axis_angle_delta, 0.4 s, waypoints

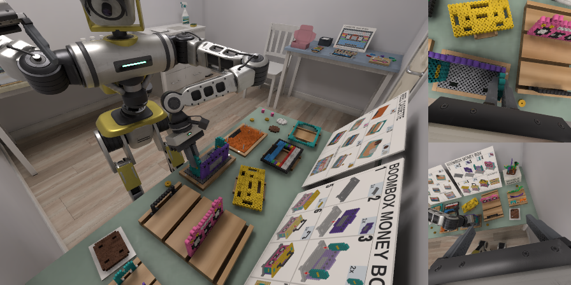R 248 -255 1196, 64 23 -73, 26 -96 -8, 110. L 361 44 861, 38 8 -92, 20 -98 0, 9. Base. Camera 749 -209 1325, -59 50 -64, 63 77 3

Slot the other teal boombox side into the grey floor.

right position: 0.0 0.0 0.0
left position: 0.0 0.0 -1.0; gripper: 0.0
base: 0.0 0.0 0.0
